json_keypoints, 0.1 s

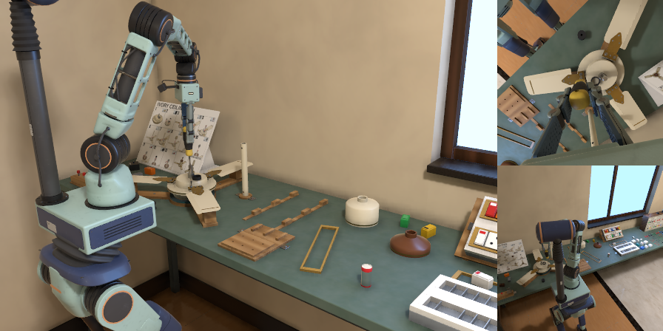R 405 98 262, -4 1 -100, 41 91 -1, 31. Base. Camera -651 -1167 689, 69 65 -31, 67 -74 -3
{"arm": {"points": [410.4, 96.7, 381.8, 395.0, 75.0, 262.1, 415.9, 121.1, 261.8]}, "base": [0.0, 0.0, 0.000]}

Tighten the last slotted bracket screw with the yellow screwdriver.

{"arm": {"points": [410.2, 100.3, 382.3, 406.5, 78.3, 262.5, 404.3, 120.0, 262.2]}}
